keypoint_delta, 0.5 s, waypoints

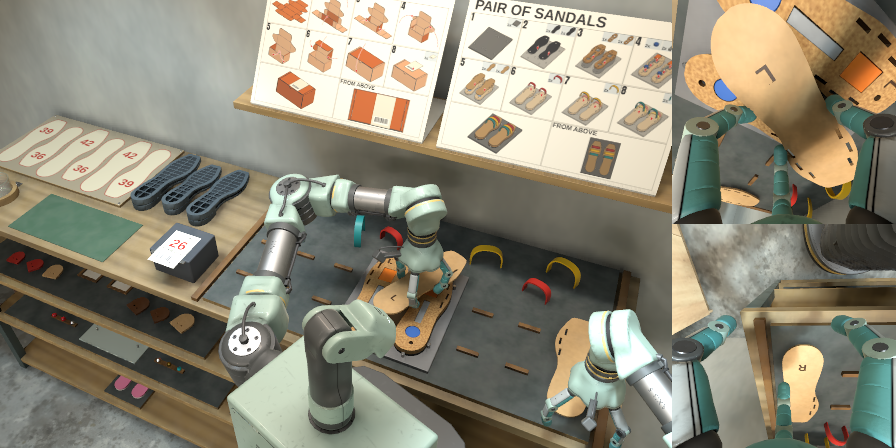R 433 1002 612, 4 100 1, -55 1 84, 117, tips 0 -67 147, 57 33 147, -57 33 147. L 164 990 926, 3 100 0, -60 2 80, 76, tips 0 59 146, 33 -24 145, -31 -23 145. Base. Camera 1076, -1 65 76, 100 2 0

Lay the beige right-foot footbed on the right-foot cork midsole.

R507510568529499523463501476t500500500i500500500m500500500 L403520523482498466505502535t500487499i496507499m504508499 B500500500
